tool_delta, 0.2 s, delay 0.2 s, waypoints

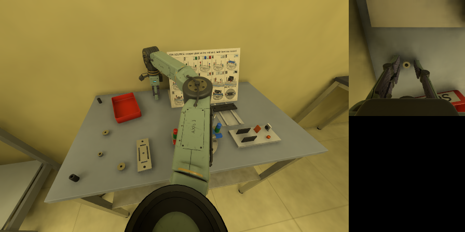R -116 458 641, 0 100 0, 16 0 -99, 35. Base. Head 2 45. Camera 1328, 0 71 70, 100 0 0

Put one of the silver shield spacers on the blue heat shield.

R499500500499501500478 B500500500
